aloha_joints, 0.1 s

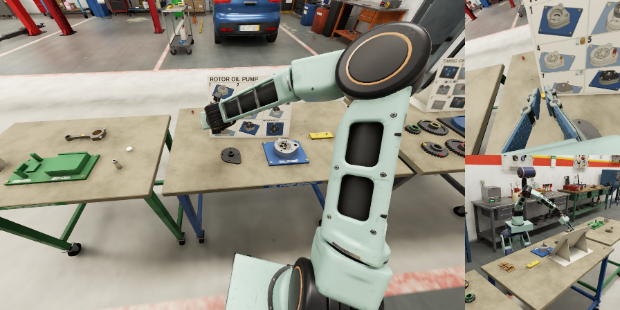R joints 7 40 58 111 70 -37 99, 579 370 134, 68 33 -66, 42 -91 -2, 13. Torso joints 316. Base. Head 12 48. Camera -3 151 601, 65 14 -74, 21 -98 0
[0.121, 0.706, 1.019, 1.932, 1.214, -0.639, 1.731, 0.09, 0.316, 0.000, 0.000, 0.000, 0.208, 0.837]

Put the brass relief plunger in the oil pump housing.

[0.249, 0.608, 1.040, 2.030, 1.230, -0.581, 1.756, 0.05, 0.316, 0.000, 0.000, 0.000, 0.206, 0.836]
